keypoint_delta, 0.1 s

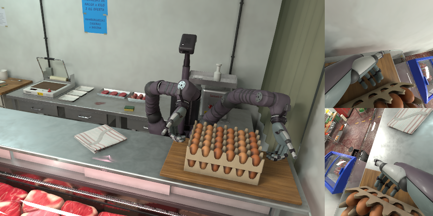R 121 555 957, 36 48 -80, -79 62 2, 0, tips 68 105 94, 22 56 134, 6 55 142, -11 51 134, -30 48 115. L 472 561 860, -68 52 -53, -73 -58 36, 0, tips 69 -105 95, 22 -54 133, 5 -56 142, -12 -52 135, -29 -47 115. Camera 669, 2 40 92, 100 -5 0

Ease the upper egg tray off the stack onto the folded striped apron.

R500500500t502498501i500500500m500500500r500500500l500500500 L500500500t503502501i500500500m500500500r500500500l500500500
